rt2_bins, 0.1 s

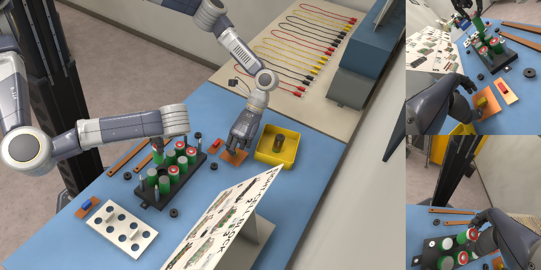R 403 -42 155, -1 -1 -100, -81 59 0, 24, tips 15 26 124, 24 65 125, 6 66 126, -11 43 56, -22 42 51. L 555 178 58, 1 -1 -100, 0 100 -1, 42, tips 15 -18 124, 24 -75 126, 6 -76 125, -10 -40 66, -21 -40 59. Base. Camera 829 -519 889, -34 59 -73, 83 55 5

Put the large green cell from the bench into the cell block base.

0 128 128 127 128 128 128 230 128 128 128 128 128 128 128 128 128 128 128 128 128 128 128 128 128 127 128 128 128 142 128 128 128 128 128 128 128 128 128 128 128 128 128 128 128 128 128 128
